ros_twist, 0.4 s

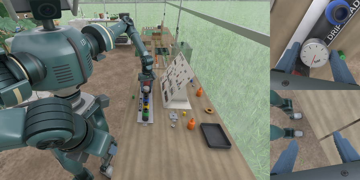R 381 -173 303, -6 43 -90, 99 16 1, 66. L 238 430 101, 0 0 -100, -70 -71 0, 55. Base. Camera 579 -326 648, -41 72 -56, 87 49 -1

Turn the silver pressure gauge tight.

right_twist: {linear: {x: 0.000, y: 0.000, z: 0.000}, angular: {x: 0.00, y: 0.00, z: 0.00}}
right_gripper: {position: 0.066}
left_twist: {linear: {x: 0.001, y: -0.001, z: 0.001}, angular: {x: 0.00, y: 0.00, z: 0.98}}
left_gripper: {position: 0.040}
cmd_vel: {linear: {x: 0.000, y: 0.000}, angular: {z: 0.000}}
